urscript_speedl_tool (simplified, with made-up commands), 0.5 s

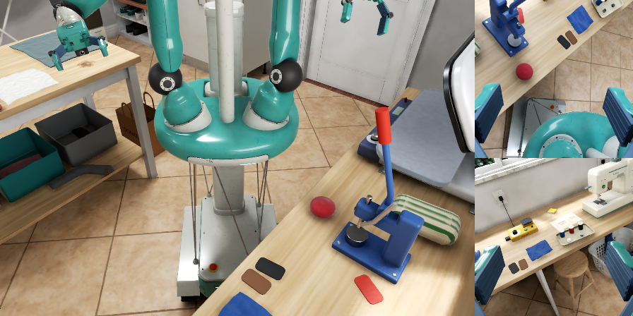R -369 359 791, 42 17 -89, -90 15 -40, 96. L 309 313 866, -19 75 -63, -93 -34 -11, 96. Camera 858, 0 64 77, 100 0 0

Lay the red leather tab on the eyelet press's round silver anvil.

right: speedl(in_tool([0.000, 0.000, 0.000, 0.00, 0.00, 0.00]), a=5)
right: rq_move(0)
left: speedl(in_tool([0.005, 0.011, 0.042, -0.11, 0.02, 0.02]), a=5)
left: rq_move(0)
